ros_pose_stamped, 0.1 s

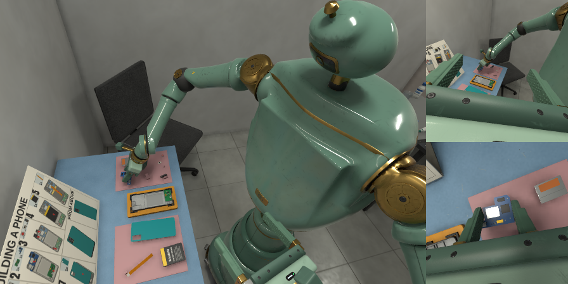R 473 -450 39, 47 -21 -86, -41 -91 0, 48. L 346 128 455, 3 -100 -10, -99 -2 -10, 110. Base. Camera 542 258 898, -41 -58 -70, -86 50 9
right_pose: {position: {x: 0.4726, y: -0.4499, z: 0.0390}, orientation: {x: 0.943, y: -0.199, z: 0.260, w: 0.057}}
right_gripper: {position: 0.0480}
left_pose: {position: {x: 0.3461, y: 0.1282, z: 0.4553}, orientation: {x: 0.504, y: -0.542, z: 0.505, w: 0.444}}
left_gripper: {position: 0.1100}
base: {forward: 0.0000, left: 0.0000, turn_left: 0.000}

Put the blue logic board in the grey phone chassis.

right_pose: {position: {x: 0.4709, y: -0.4112, z: 0.0506}, orientation: {x: 0.947, y: -0.179, z: 0.261, w: 0.051}}
right_gripper: {position: 0.0442}
left_pose: {position: {x: 0.3458, y: 0.1284, z: 0.4553}, orientation: {x: 0.504, y: -0.542, z: 0.505, w: 0.444}}
